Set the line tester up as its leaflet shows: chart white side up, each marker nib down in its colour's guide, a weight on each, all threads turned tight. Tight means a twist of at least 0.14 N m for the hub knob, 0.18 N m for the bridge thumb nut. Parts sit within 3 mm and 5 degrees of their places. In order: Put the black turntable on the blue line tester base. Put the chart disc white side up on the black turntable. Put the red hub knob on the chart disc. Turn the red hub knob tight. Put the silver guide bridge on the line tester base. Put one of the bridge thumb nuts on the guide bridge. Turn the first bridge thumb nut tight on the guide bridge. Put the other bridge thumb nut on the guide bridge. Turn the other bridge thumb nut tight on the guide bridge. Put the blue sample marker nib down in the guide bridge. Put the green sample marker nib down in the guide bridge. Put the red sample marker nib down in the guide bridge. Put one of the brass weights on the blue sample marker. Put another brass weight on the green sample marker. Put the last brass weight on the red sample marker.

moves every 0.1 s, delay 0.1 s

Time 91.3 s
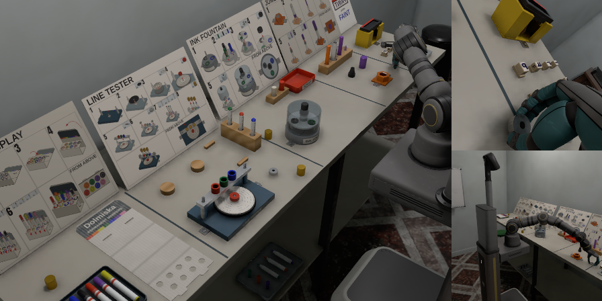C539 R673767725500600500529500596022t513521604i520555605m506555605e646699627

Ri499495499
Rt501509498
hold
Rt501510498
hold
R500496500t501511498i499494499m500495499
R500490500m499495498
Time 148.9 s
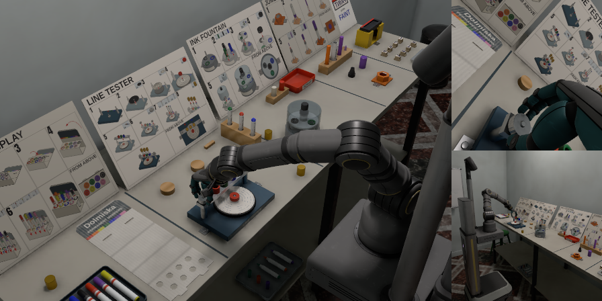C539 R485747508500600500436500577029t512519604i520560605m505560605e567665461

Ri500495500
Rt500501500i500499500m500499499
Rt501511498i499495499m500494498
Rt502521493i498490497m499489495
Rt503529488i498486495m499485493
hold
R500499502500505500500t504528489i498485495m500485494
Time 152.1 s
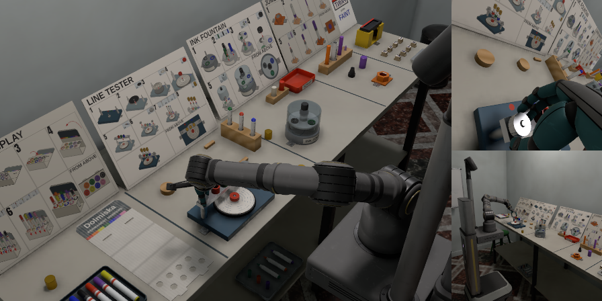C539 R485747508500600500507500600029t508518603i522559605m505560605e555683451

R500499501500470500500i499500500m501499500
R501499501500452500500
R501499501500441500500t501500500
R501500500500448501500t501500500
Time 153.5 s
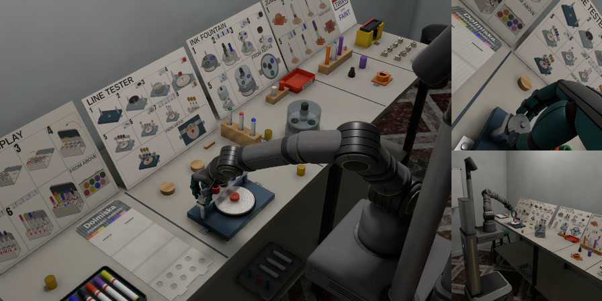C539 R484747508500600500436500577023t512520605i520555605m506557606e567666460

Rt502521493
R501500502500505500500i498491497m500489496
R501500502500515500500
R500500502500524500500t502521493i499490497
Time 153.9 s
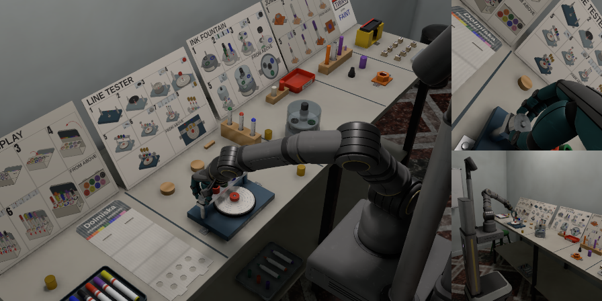C539 R484747508500600500437500578020t513523604i520555605m505556605e567666460

R500500501500530500500t503524491i498488496m499487495
R501500502500531500500t505527489i498487496m499486494
R502500502500532500500t508528489m499485494
R502500502500532500500t510528489m499484493
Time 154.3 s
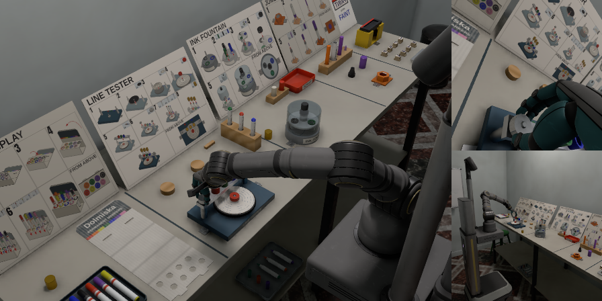C539 R484747508500600500464500593019t507523604i521554605m506557605e563673453

R502500502500532500500t512528489
R500500501500527500500
R500500500500517500500t514528489i497487495m498486494
hold
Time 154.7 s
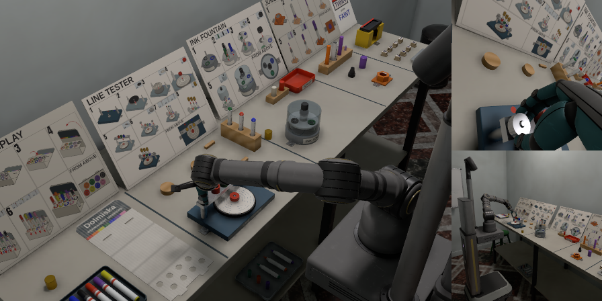C539 R485747509500600500501500600018t504524603i521554605m506555605e557681451

Rt517528489
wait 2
Rt508517495i498493498m500492497
Rt500502500i500499500m500499500
Rt499499500i500501500m500501500
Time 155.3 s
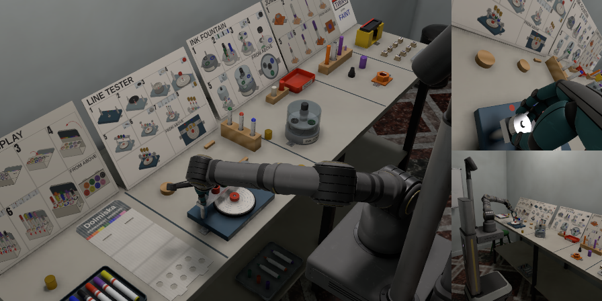C539 R484747508500600500507500600019t508523604i521554605m505556605e555683451

Rt499498500i500501500m500501500
R501500501t500498500i500502500m500501500
Rt500498500i500502500m500502500
Rt500497500i499503500m500503500
hold
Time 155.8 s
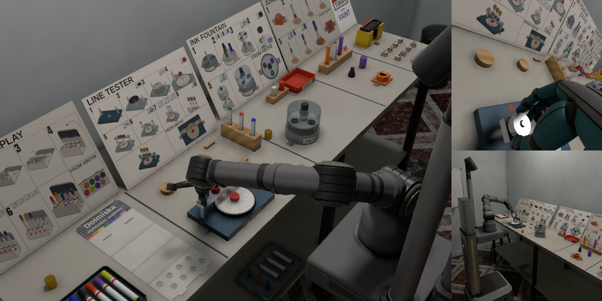C539 R485747508500600500507500600025t507520604i522558605m505559606e555683451

Rt502498500i499501500m500501500
Rt504499500
R500499501500490500500t505500500
R500499501500470500500i499500500
R501499501500451500500
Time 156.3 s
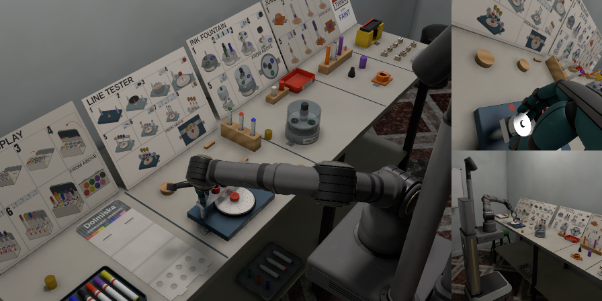C539 R484747508500600500505500600029t510518604i521559605m505560606e556682451

R501500501500441500500t502500500m501499499
R501500500500448500500
R500499501500468500500
hold
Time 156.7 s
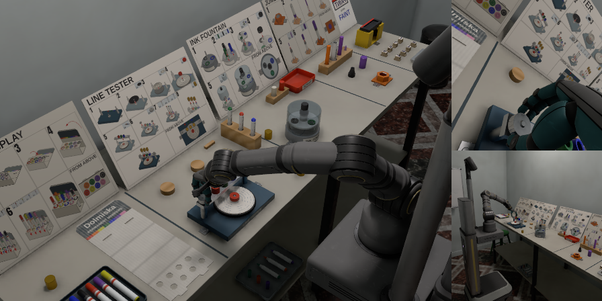C539 R485748509500600500446500584028t512519604i520559605m505559605e566668457

hold
Rt500504500i500495500m500496500
hold
Ri500495500
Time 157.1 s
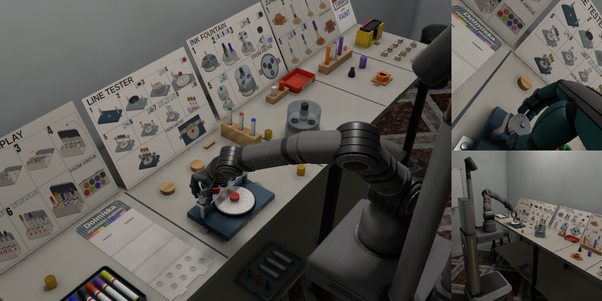C539 R484747508500600500436500577027t513519604i520559605m506559605e567666460

Ri500499500m500499500
Rt501514497i499494498m499494498
Rt502524492i498489496m499489496
R501500501500504500500t503528489i498486495m499487494
R501500501500514500500t503529488i498485495m500486494
R501499501500524500500t503528489
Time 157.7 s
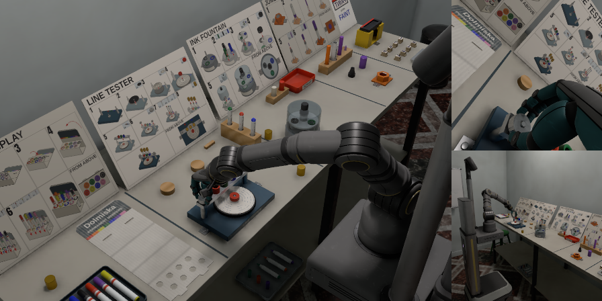C539 R484747508500600500437500578020t513523604i520555605m505555605e567666460

R500499501500530500500e485526475
R501500501500531500500t506527489
R501500501500532500500
R502500502500532500500t511528489
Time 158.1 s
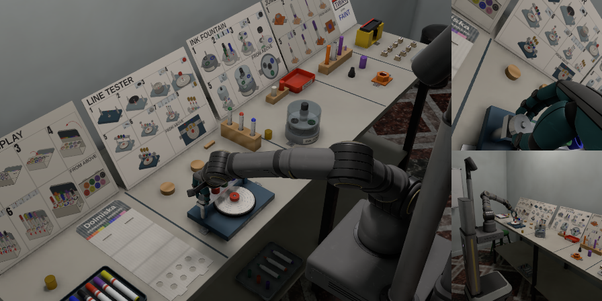C539 R484747508500600500464500593019t507523604i521553605m507556605e563674452

R502499501500532500500
R501499501500527500500
R500500500t515528489
R500500500500507500500
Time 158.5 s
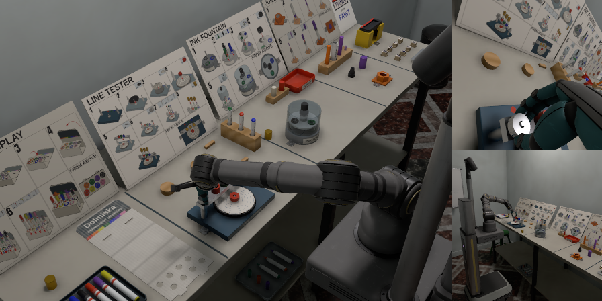C539 R485747509500600500501500600017t504524603i521554605m506555605e556682450

Rt518527489i496486495m498486494
hold
hold
Rt508517495i498492497m500492497
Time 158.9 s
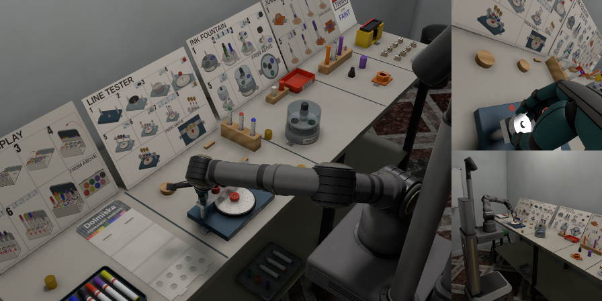C539 R484747508500600500507500600019t509523604i521554605m505556605e555683450

Rt500502500i500499500m501499500
Rt499499500i501501500m501501500
Rt500498500i500501500m500501500
Rt500498500i500502500m500501500
Rt501498500i500502500m500502500
Rt502495500i499504500m500505500
Rt503497500i499504500m499504500
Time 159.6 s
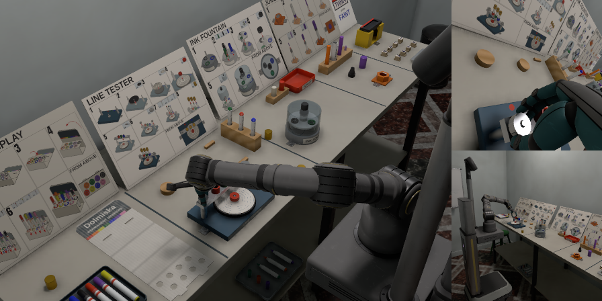C539 R485747508500600500507500600025t508520604i522557605m506559605e555683450

Rt504498500i499503500m499501500
Rt503500500i499501500
hold
hold
R500490501
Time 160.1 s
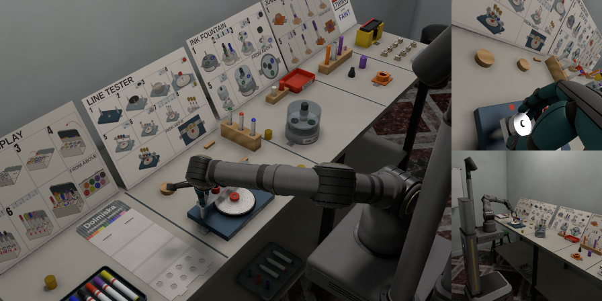C539 R485747508500600500507500600031t512518604i520561605m505561605e555683450

R501481503t501499500i500501500m500501500
R505473511500501500500
R510471521
R516473536500502500500
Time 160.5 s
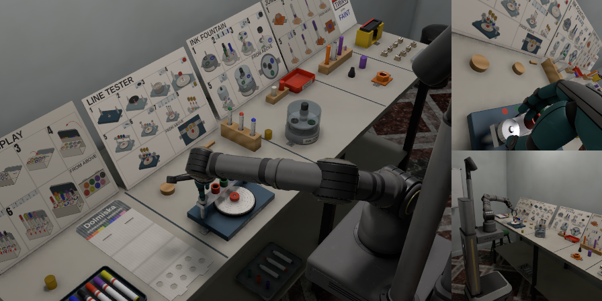C539 R485741510500600500508500600032t513517604i520562605m505562605e556681451

R522477548500502500500
R525483556500503500500
R527486559500503500500
R527489559500503500500e497492522
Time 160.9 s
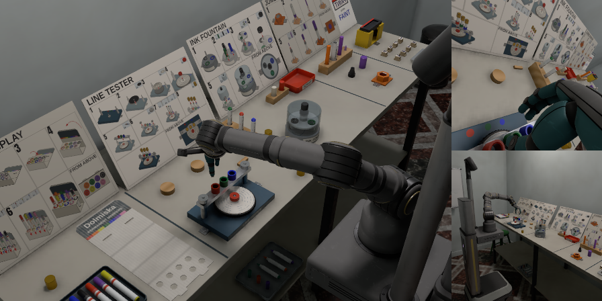C539 R492733527500600500511500599032t513517604i520562605m505562605e558676457

R527491559500503500500
R527494559500503500500
R527495560500503500500
R528496560500503500500
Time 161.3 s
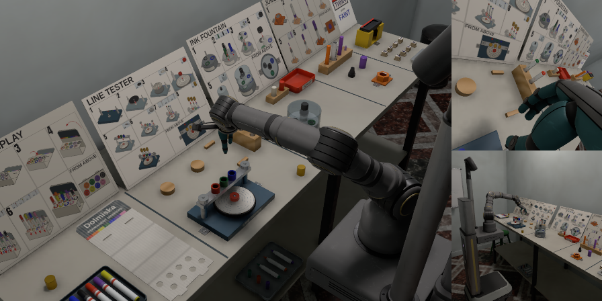C539 R502730548500600500514500599032t513517604i520562605m505562605e556673466

R527497560
R527498560501502500500
R527500560501503500500
R527501560501503501500
